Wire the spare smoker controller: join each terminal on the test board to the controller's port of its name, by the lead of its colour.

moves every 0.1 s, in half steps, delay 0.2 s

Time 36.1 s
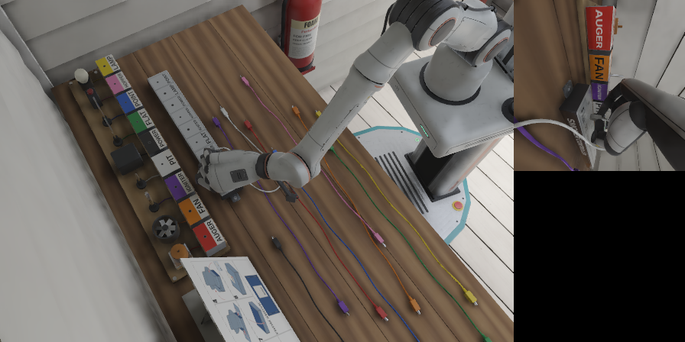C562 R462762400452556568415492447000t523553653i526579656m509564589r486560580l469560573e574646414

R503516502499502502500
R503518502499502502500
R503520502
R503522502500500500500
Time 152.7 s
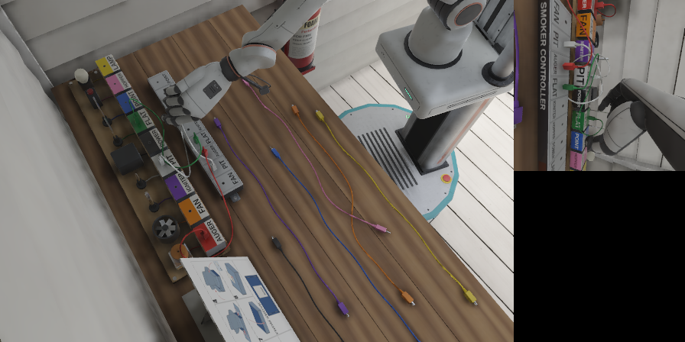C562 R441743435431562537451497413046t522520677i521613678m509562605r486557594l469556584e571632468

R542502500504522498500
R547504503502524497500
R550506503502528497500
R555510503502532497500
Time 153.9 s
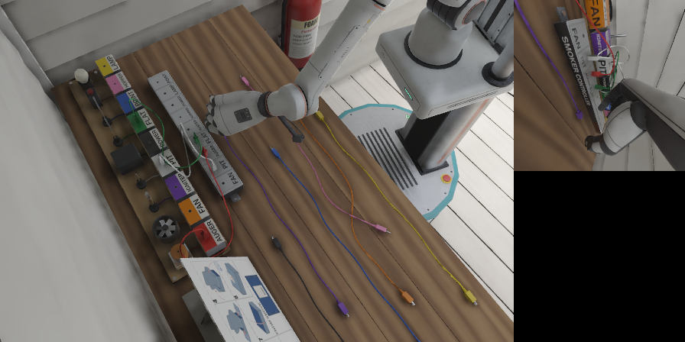C562 R472758437469566569411505455046t522520677i521613678m509562605r486557594l469556584e577634452

hold
hold
hold
hold
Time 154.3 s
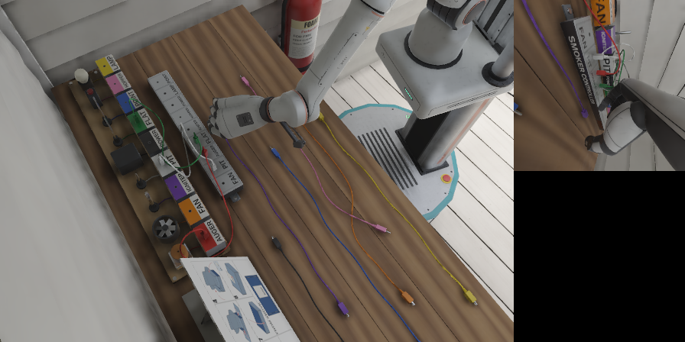C562 R472759437469565570410505456046t522520677i521613678m509562605r486557594l469556584e577635451

hold
hold
R501498503
hold
R501500503
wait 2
R499508509
R497522517
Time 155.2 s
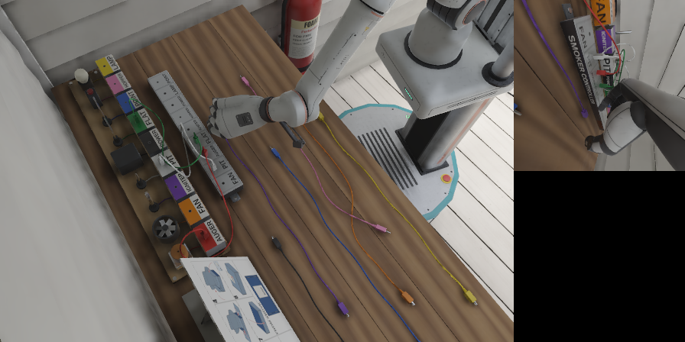C562 R472759437469565570410505456046t522520677i521613678m509562605r486557594l469556584e576635451

R495536520
R497542520
R510536518497498501500
R523526516
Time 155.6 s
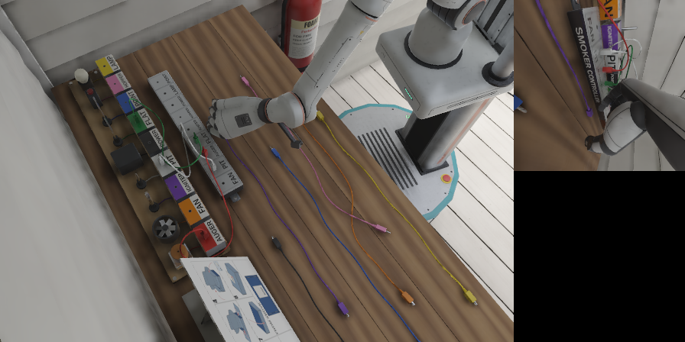C562 R471766441470565570410505456046t522520677i521613678m509562605r486557594l469556584e573639450

R533512518
R536502518
R527498514
R515498509
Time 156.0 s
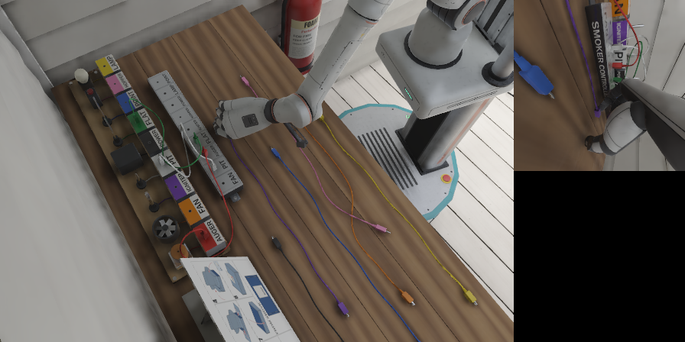C562 R478770444468566568411504455046t522520677i521613678m509562605r486557594l469556584e574637451

R506498506
hold
hold
R503494502t500501498i500496494
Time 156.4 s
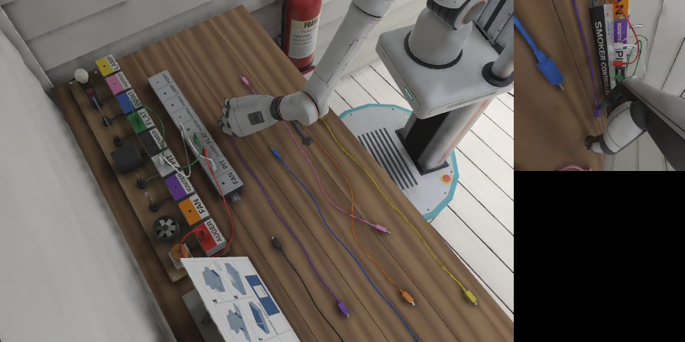C562 R479770445469566568411504455046t522520677i521613678m509562605r486557594l469556584e574637452

R503488502498500503500t500506490i501491483
R502484501498500508500t501510481i502489479
R499482502498500508500t501507484i503491485
R495480497496500507500i502490494
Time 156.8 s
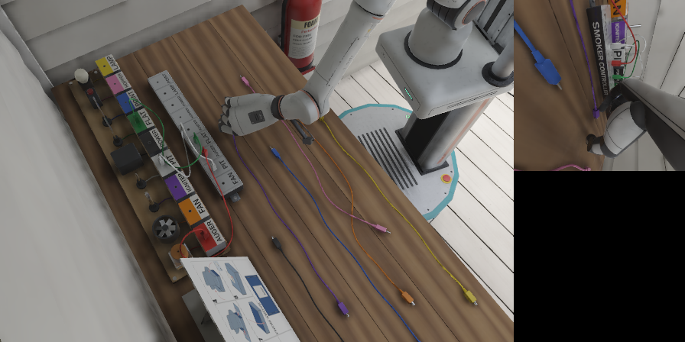C562 R479768445467565568411501455033t522528667i522603662m509562605r486557594l469556584e575636452

R491482495496500507500t501505494i501490499
R490486494498502508500t501511496i500495500
R488490493498502508500i500495500
R490494494496500507500t501507499i500497500
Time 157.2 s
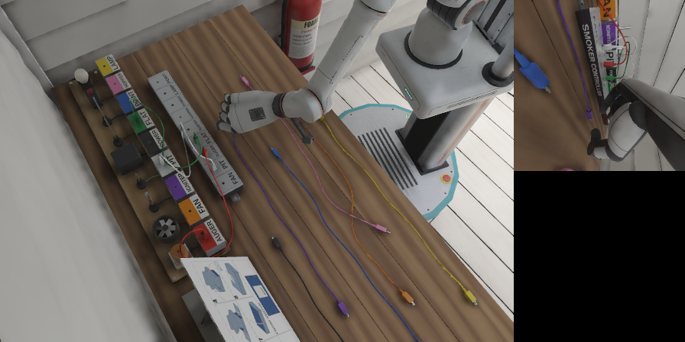C562 R477765444463565566411495455020t523535655i524592656m509562605r486557594l469556584e576635452

R490494494496500507500t501502500
R490496494499500506500
R491498495t500502500i500499500
R495498497499500502500t500500499i500498499
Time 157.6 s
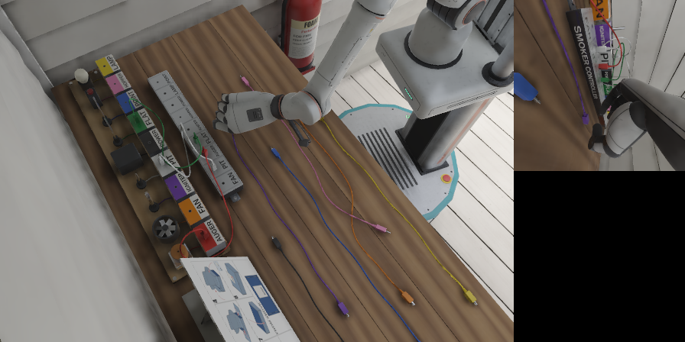C562 R474764442461565565411490456013t524542655i525590656m509562605r486557594l469556584e575636451

R496498500t500504498i501493498m500500497r500500497l501500498
R499498502t500500499i500499500m500500501r500500499l501500500
Rt500505499i500496499m500500499r500500498l501500499
Rt500500501i500503501m500500502r500500501l500500502
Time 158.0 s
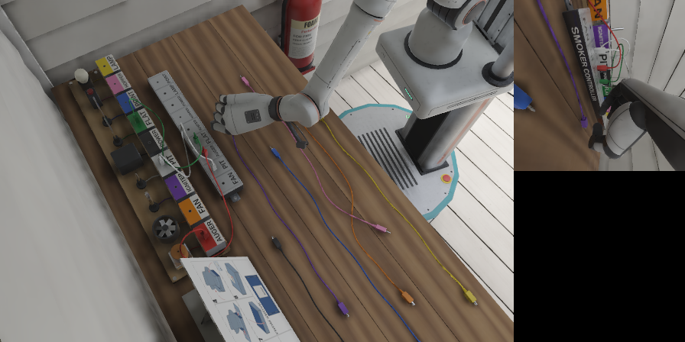C562 R473764441460565565411489456008t525544653i525586655m509561603r486557593l470556583e575636451

hold
R501500503
R498510508500504500500
R494522513500512500500
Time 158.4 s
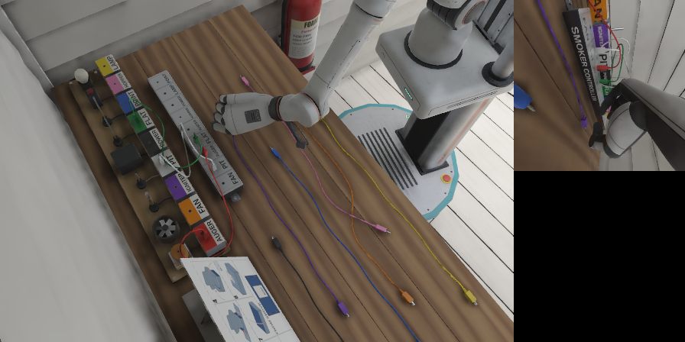C562 R473764441460565565411489456009t524545654i525588656m509561605r486557593l470556585e575636451

R491532518500516500500
R491534518500518500500
R496530514499516502500
R498526508499510502500
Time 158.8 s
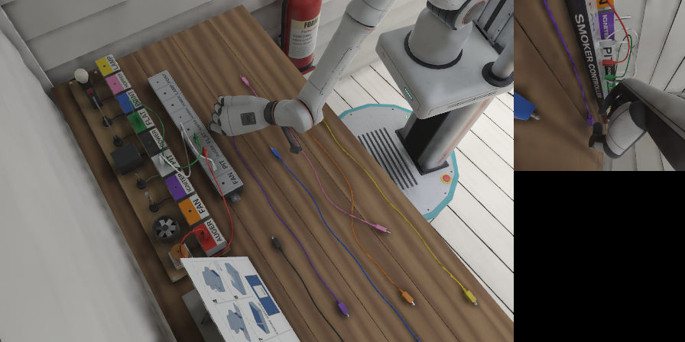C562 R471771445469565569406489468009t524545654i525588656m509561605r486557594l470556585e570643448

R501516503502504501500
R502508501
R502506501500500500500
R501504503
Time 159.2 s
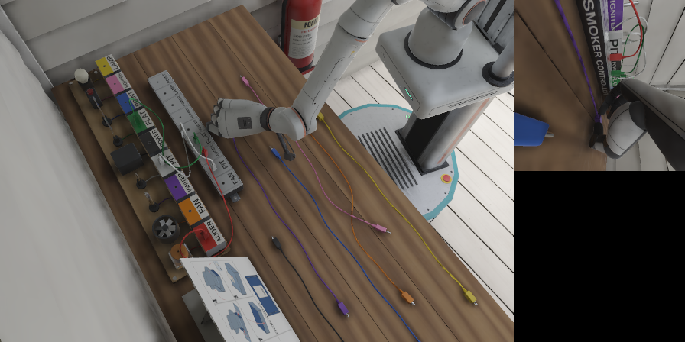C562 R471774445471565570405489471009t522545653i525588656m509561605r486557594l470556585e568646446

Rt503499502
Rt504500502
Rt503502502i500497500
R502504504t503505501i500495500
hold
Rt502503500i500495500
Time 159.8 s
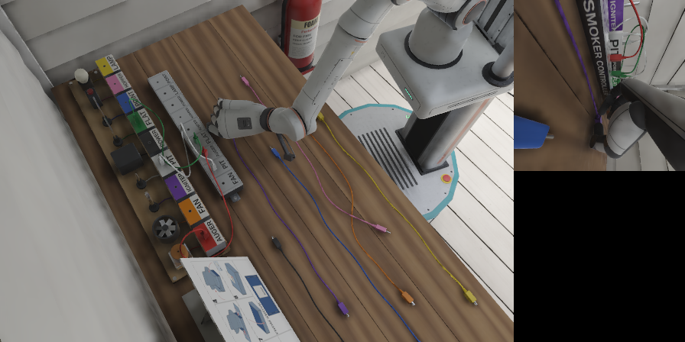C562 R471774445471565570405489471005t522547654i525585657m509561605r486557594l470556585e568646446

Rt502502500i500495500
Rt502502501i500495500
Rt502499501i501495500
Rt502500500i500498499l500500499
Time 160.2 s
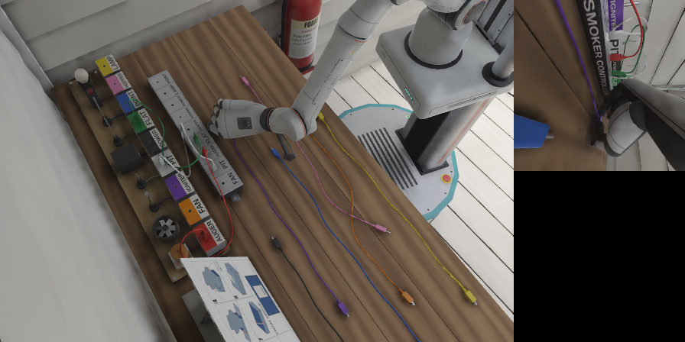C562 R471774445471565570405489471002t522549654i526582657m509561605r486557594l470556585e568646446

Rt503502499i501497498m500500496r500500496l500500496
Rt502503499m500499495l501500496
Rt502504499i501496498m500500495r500500496l501501496
R503498502m500500495r500500496l501501496
R503490502
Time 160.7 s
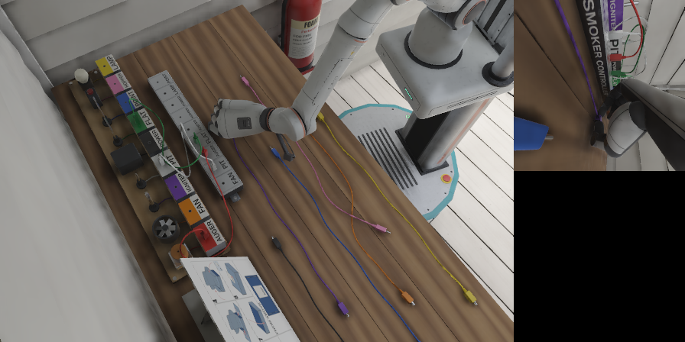C562 R471774445471565570405489471001t523549654i526581657m509561601r486557590l470556581e568647446

R503476502m500500496r500501496l500501497
R502466501t501502499i500498499m500501496l500501497
R501470503m500501498r499502498l500501499
R501482503m500501500
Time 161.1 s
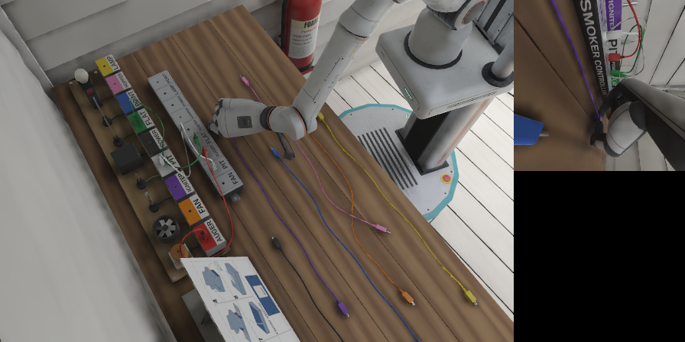C562 R471770445471565570405489471001t524549654i526580656m509562595r486558585l470558576e570644447

R501492503m500500502r499501501l500499501
Rr500500501
hold
R502498501
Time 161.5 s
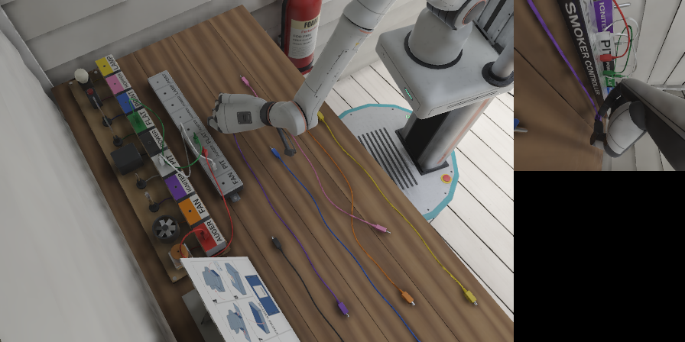C562 R471768446471565570405489471001t524549654i526581656m509562596r486559585l469557577e571642448

R502496501t500503499i500497499m500500501r500500501l501500501
R502488501497500501500t500507497i501493497
R499480502493498500500t501511496i502489495m500501498r500501498l501501499
R493470503483496501500t502512495i502489494m500501496r500501496l500501497
R491464504470494503500t502513495i502488494m500500496
R489462503466492502500t503516493i503486492m500501496r500501496l500501497
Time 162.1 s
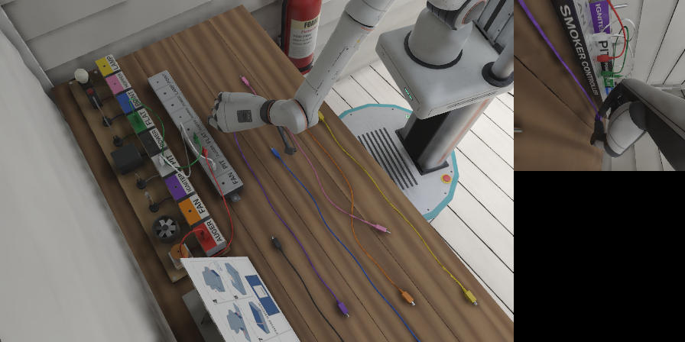C562 R471765445470567567405488470000t523550654i526580656m509563595r486559585l470558577e573638451

R487464502464492501500t503518492i503483491
R486466501464490501500t503520490i504481489m500501498r499502498l500501498
R486466501465488500500t504523488i505479487
R484468499466486498500t504525487i505477485m500500499r499501499
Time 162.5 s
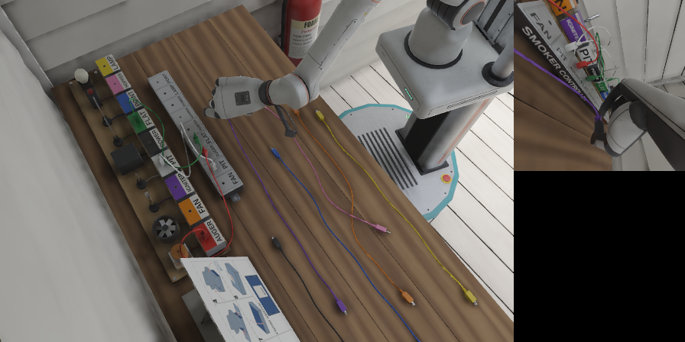C562 R468758444465581546407478469000t523550654i526580657m509564590r486560580l469559573e578629461

R481468500467486496500
R483474501471488494500
R482478498474488493500
R482484498478490494500
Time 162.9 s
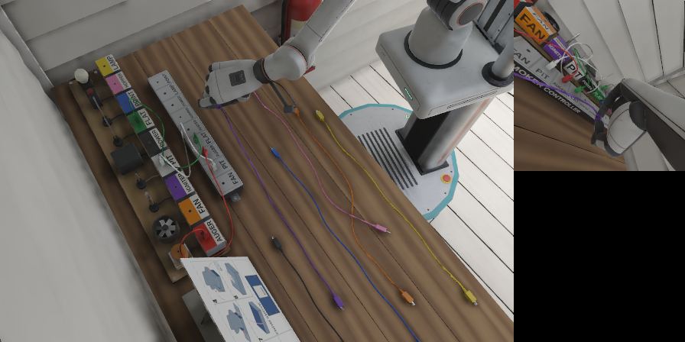C562 R464752442464590522410472466000t522551654i526580657m509564589r485561580l468559572e581625470

R484486499480492495500
R485486498482492496500
R488490497485492493500
R488492497487492494500
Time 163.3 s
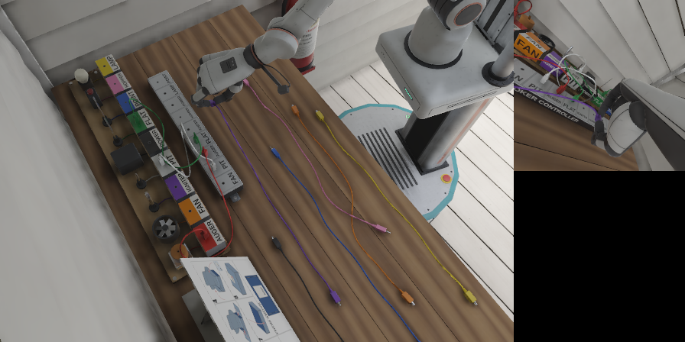C562 R460749441467594506411471464000t522551654i526580657m509564589r485561580l468559572e579625475

R487494499489494495500
R488496497490494494500t504522488i504478486
R488496497488494493500
R488494497488494493500t504519490i503482489m500501499r500501498l500501499
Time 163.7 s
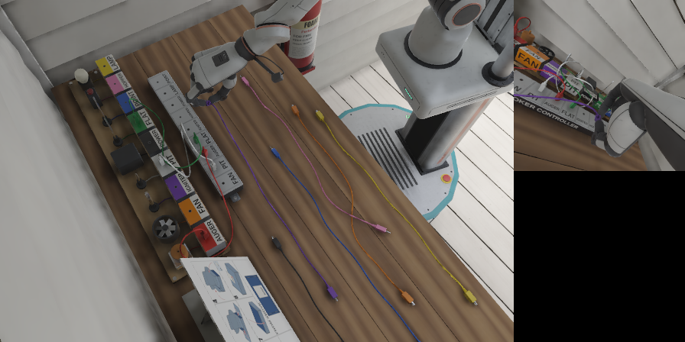C562 R457748440471596496412472461000t522551654i526580657m509564589r485561580l468559572e577626477

R487494499488494493500t504520490i503481489r500501499l501500499
R487498499487494490500t504517492i502484491r500501499
R485500498486492489500t503512494i501488493m500500499r500501499l501500499
R480498497484490488500r500500499
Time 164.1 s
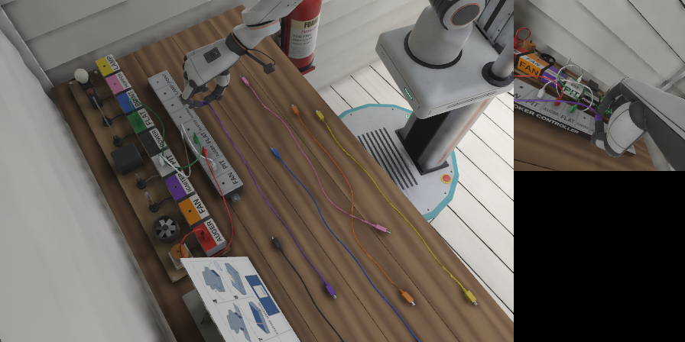C562 R454748439479597485412475459000t522551654i527580657m509565588r485562579l469560571e573629479

R479498496482490484500l501500500
R474500496480492479500t503513494i501487493m500500501
R473502495480490476500t503516492i502485491r500500501l500500501
R471504494478490475500t504519490i503482489
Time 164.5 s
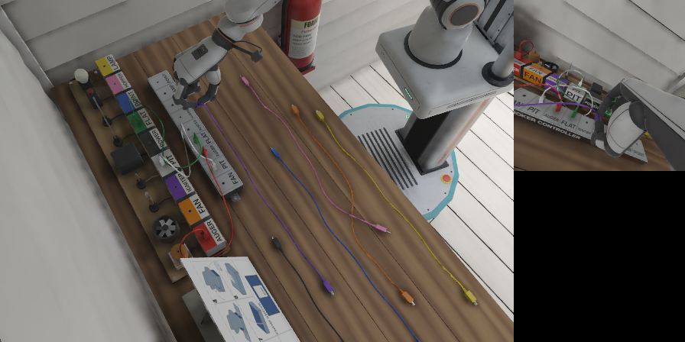C562 R450748437490596474413479456000t523550654i527580657m509565588r486562578l469560571e565635482

R471506494478492475500t504521489i503480488
R473510495477492472500t505524487i505478486
R474514496477492472500t505525486i505477485
R480522497477494472500l501500500
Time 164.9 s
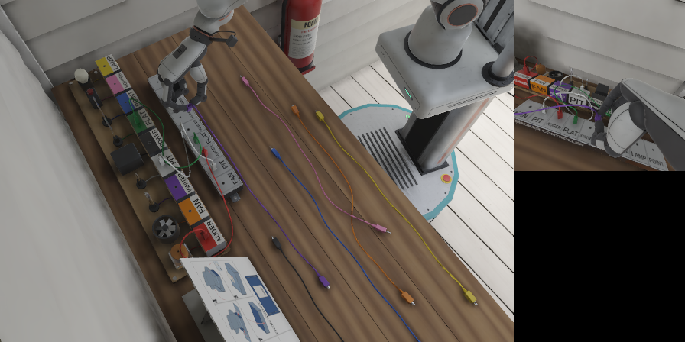C562 R445749435512591460413490452000t523550654i526580657m509565589r486561579l468560572e552650485

R486526496479496473500
R491532499485498479500
R496532500490498489500
R501524498493500496500t505522488i504479487
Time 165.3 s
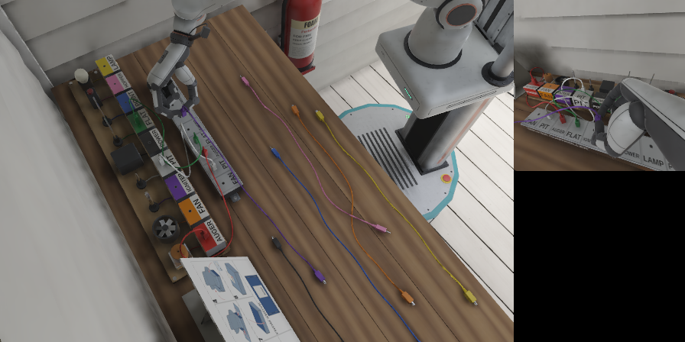C562 R441755434534578448415502448000t522550654i526580657m509565589r486562579l468560572e542670488

R503516499t505520490i504481489
Ri504481488
Rt504516492i503485491m500500499r499501498l500500499
Rt504512494i503489493m500500498
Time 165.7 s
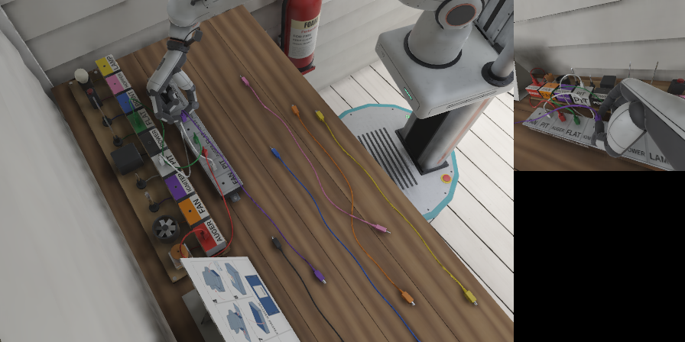C562 R441760434536576446415502447001t522550654i526580657m509565589r486562579l468560572e541675488

Rt504511495i502489494m500500499r500500499
Rl501500501
hold
hold
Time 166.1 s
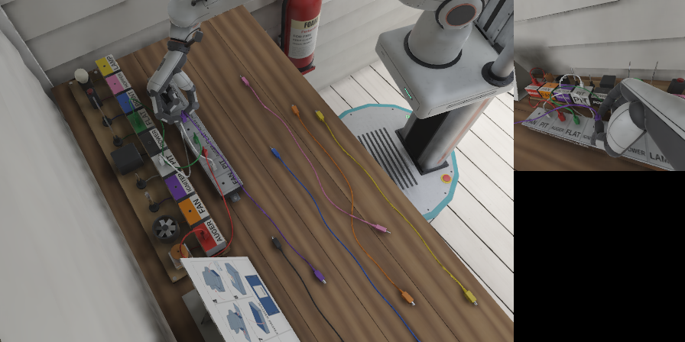C562 R441759434535576446415502448001t523550654i526580657m509565587r486562578l468560571e541675488

R504498498m500499501r500500501
hold
hold
hold
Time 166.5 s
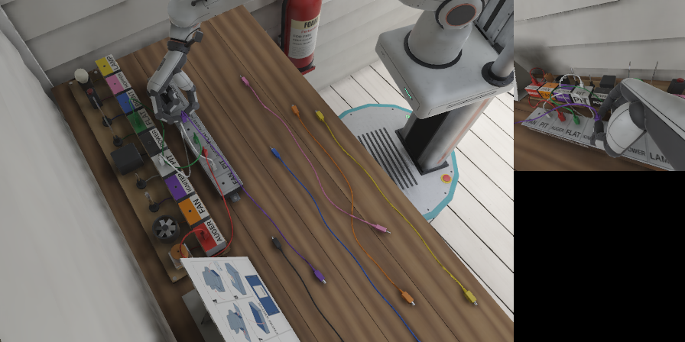C562 R441759434535576446415502448001t524550654i526580657m509564588r486562579l468560572e541675488

R506504494
R509510489
R511516486
R510520487499500502500
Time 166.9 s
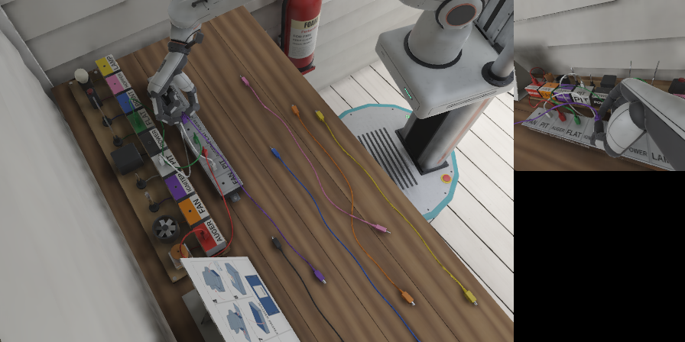C562 R442761432535576446415502448000t524550654i526580657m509564588r486562579l468560572e541674488

R507520493
R506516499
R504512500t502514494i503487493m500500501
R503510499t502517493i503485492
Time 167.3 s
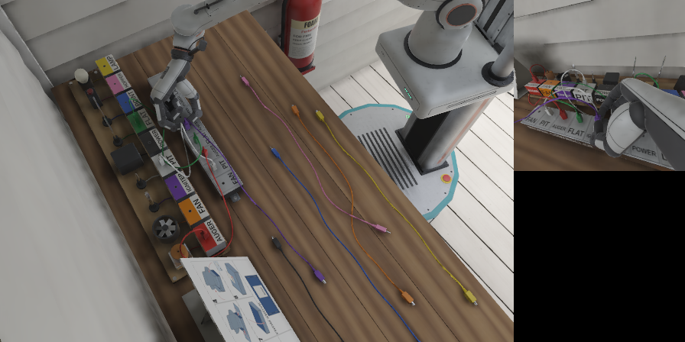C562 R443765430535576445415501448001t525550654i526579656m509564588r486562579l468560572e541675487

R503508499t502519491i503482490
R503506499t502522490i503480489
Rt503524488i503478486
Rt503526487i501477485
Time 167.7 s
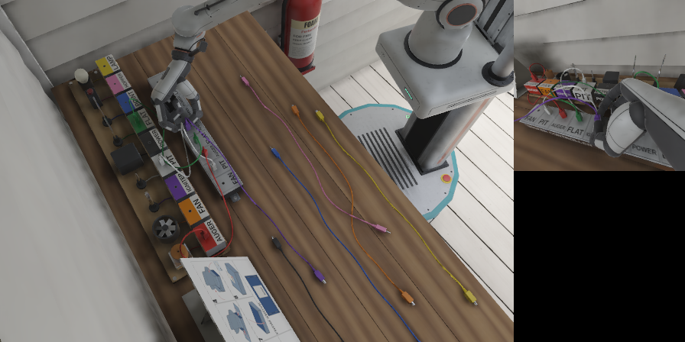C562 R443765431535576445415501448000t525550654i529578656m509564589r486562579l468560572e541676487

Rt504527486
R503508499i505476484
R504512498
R504516498
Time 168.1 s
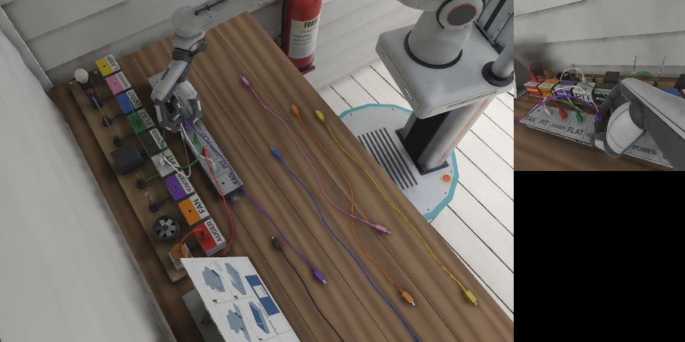C562 R443765430535576445415501448001t524549654i526579657m509564589r486562579l468560572e541676487

R504516498
R504520498
R504524498
R504528498
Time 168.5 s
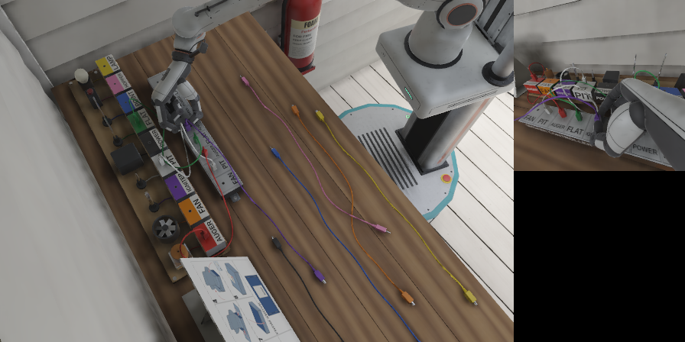C562 R443766430534576445415501448001t525549654i527579656m509564589r486562579l468560572e540677487

hold
hold
R504516498
R504508498
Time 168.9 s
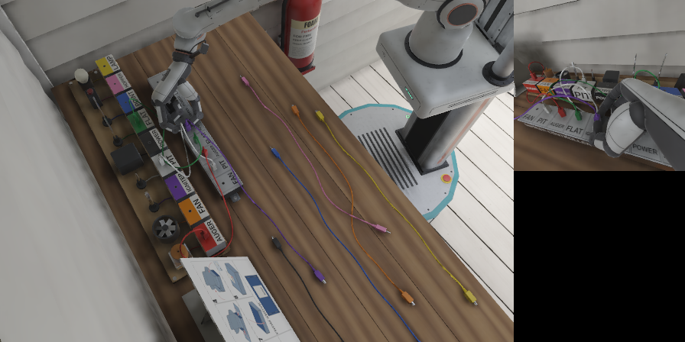C562 R443767430534577445415500448001t526549654i527578656m509564589r486562579l468560572e540677487

R503500499
R503492499
R503492499
R503492499
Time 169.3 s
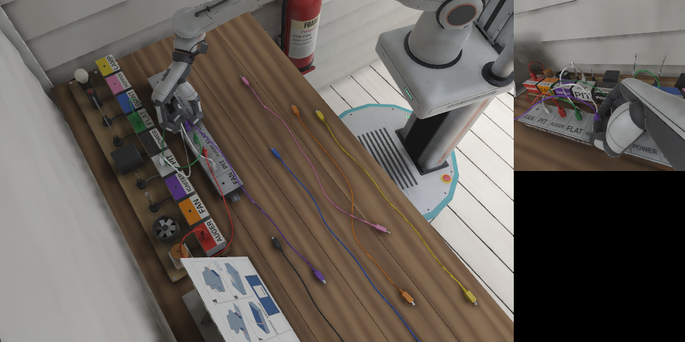C562 R443766431535576446415501448001t525549655i526579656m509564589r486562579l468560572e541676487

hold
hold
hold
R502502501
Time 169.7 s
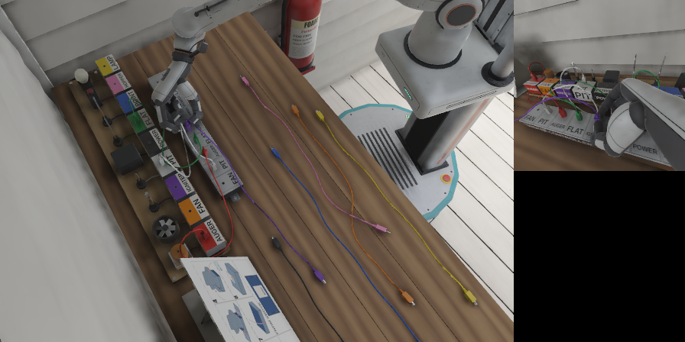C562 R443766430535576445415501448000t524550655i526579657m509564589r486562579l468560572e541676487

R503510499
R503516499
R503522499
R504524498
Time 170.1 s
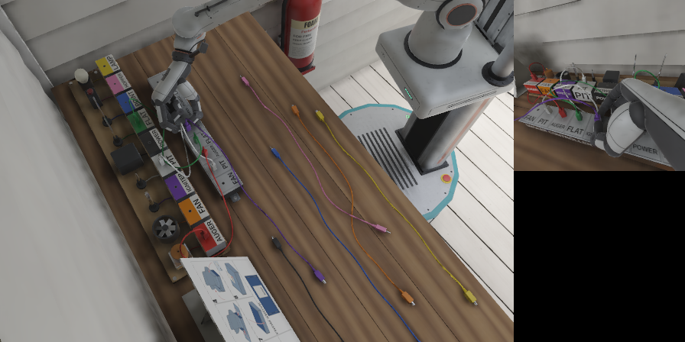C562 R443766430535576445415501448000t524550654i527579657m509564589r486562579l468560572e540676487

hold
R504522498
hold
Rt502521491i503481489
R504516498t501507497i501493497
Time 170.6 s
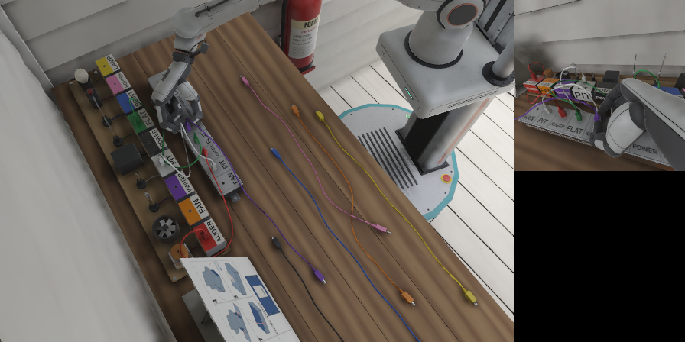C562 R443766431534576445415500448001t525549654i527579656m509564589r486562579l468560572e540677487

R504512498t500499500i500501500
R504506498
R506502499t499498500i499503500
R506498499t499498500i499503500
R504494500498498499500t500495500i499508500m500499502r500499502l500499502
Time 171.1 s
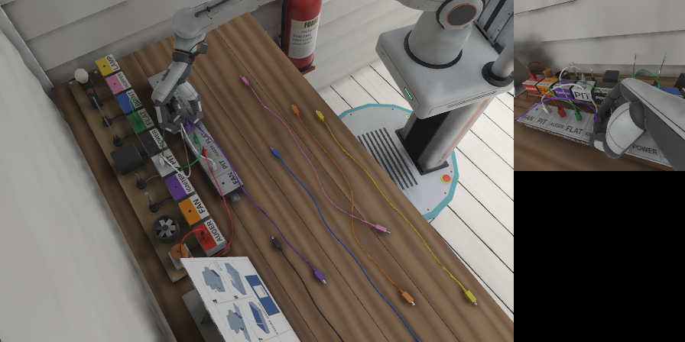C562 R443767430534577445415501448004t525547654i527580657m509564589r486562579l469560572e541676487

R498488511t500495500i499508500m500499508r500500505l502495505
R491480518500500500500t500498500m500497510r500499506l501498506
R494454517501500506500t499501500i499502500m499498510r500495507l501498508
R503430507504498512500t500503500m499500508r500497508
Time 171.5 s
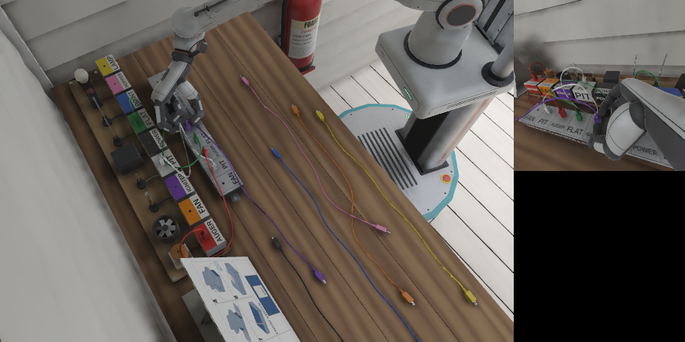C562 R442765432535576445415501447012t525542654i526588656m509562594r486561583l469557575e540676488

R518422485509498520500l501499506
R536436464512498526500t500501501r500500503l501500503
R551452444514498530500m500501502r500500503
R562464430515500533500l500500501
